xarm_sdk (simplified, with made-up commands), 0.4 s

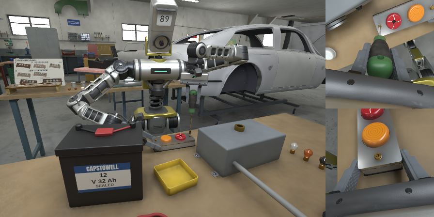R 416 -92 27, -6 84 -54, 100 7 0, 71. L 404 79 212, 0 0 -100, -49 -87 0, 34. Base. Camera 1065 -221 426, -91 23 -34, 23 97 2
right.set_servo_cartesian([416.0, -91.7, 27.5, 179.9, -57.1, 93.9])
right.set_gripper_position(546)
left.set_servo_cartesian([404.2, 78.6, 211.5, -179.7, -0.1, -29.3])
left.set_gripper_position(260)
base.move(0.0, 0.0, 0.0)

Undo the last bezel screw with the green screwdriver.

right.set_servo_cartesian([416.1, -91.8, 27.5, 179.9, -57.1, 93.9])
right.set_gripper_position(464)
left.set_servo_cartesian([405.0, 79.3, 211.9, -179.7, -0.2, -82.4])
left.set_gripper_position(10)
